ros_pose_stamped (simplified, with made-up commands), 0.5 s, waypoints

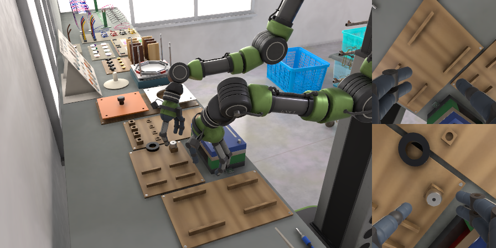R 610 -233 66, -3 -2 -100, -76 -65 4, 61, tips 0 -40 146, 12 38 147, -12 39 147. L 603 84 167, 0 0 -100, 58 -82 0, 61, tips 0 40 146, 12 -39 147, -12 -39 146. Base. Camera 888 746 737, -28 -81 -52, -94 34 -3
right_pose: {position: {x: 0.6101, y: -0.2328, z: 0.0655}, orientation: {x: 0.908, y: -0.419, z: -0.010, w: 0.018}}
right_gripper: {position: 0.0614}
right_thumb: {thumb_x: 0.0000, thumb_y: -0.0400, thumb_z: 0.1456}
right_index: {index_x: 0.0115, index_y: 0.0385, index_z: 0.1467}
right_middle: {middle_x: -0.0115, middle_y: 0.0386, middle_z: 0.1469}
left_pose: {position: {x: 0.6034, y: 0.0842, z: 0.1672}, orientation: {x: -0.953, y: -0.304, z: 0.001, w: 0.000}}
left_gripper: {position: 0.0613}
left_thumb: {thumb_x: 0.0000, thumb_y: 0.0398, thumb_z: 0.1458}
left_index: {index_x: 0.0115, index_y: -0.0385, index_z: 0.1466}
left_middle: {middle_x: -0.0115, middle_y: -0.0387, middle_z: 0.1464}
base: {forward: 0.0000, left: 0.0000, turn_left: 0.000}

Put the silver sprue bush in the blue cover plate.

right_pose: {position: {x: 0.6101, y: -0.2331, z: 0.0586}, orientation: {x: 0.907, y: -0.420, z: -0.010, w: 0.018}}
right_gripper: {position: 0.0380}
right_thumb: {thumb_x: 0.0000, thumb_y: -0.0275, thumb_z: 0.1457}
right_index: {index_x: 0.0115, index_y: 0.0260, index_z: 0.1467}
right_middle: {middle_x: -0.0115, middle_y: 0.0261, middle_z: 0.1470}
left_pose: {position: {x: 0.6035, y: 0.0841, z: 0.1670}, orientation: {x: -0.953, y: -0.304, z: 0.001, w: 0.000}}
left_gripper: {position: 0.0619}
left_thumb: {thumb_x: 0.0000, thumb_y: 0.0406, thumb_z: 0.1456}
left_index: {index_x: 0.0115, index_y: -0.0384, index_z: 0.1464}
left_middle: {middle_x: -0.0115, middle_y: -0.0381, middle_z: 0.1463}
base: {forward: 0.0000, left: -0.0001, turn_left: 0.000}
